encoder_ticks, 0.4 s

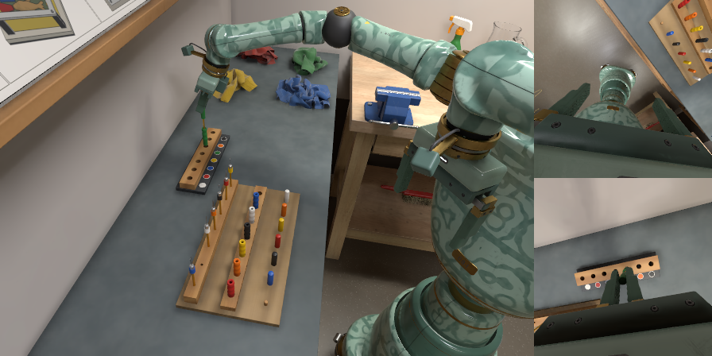R joints 112 71 -119 59 114 -74 44, 510 -666 1035, 28 -20 -94, -57 -82 0, 12. L joints 128 13 -93 104 -92 105 -124, 349 -3 1199, 0 0 -100, 0 -100 0, 110. Torso joints 365. Base. Camera 737 230 1587, -33 -67 -67, -91 41 4
3325,2856,697,2722,3347,1203,2546,12,3503,2200,986,3235,1005,3242,639,110,365,0,0,2048

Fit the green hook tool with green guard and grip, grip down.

3294,2852,699,2716,3344,1238,2534,0,3503,2199,986,3235,1005,3242,639,110,365,0,0,2048
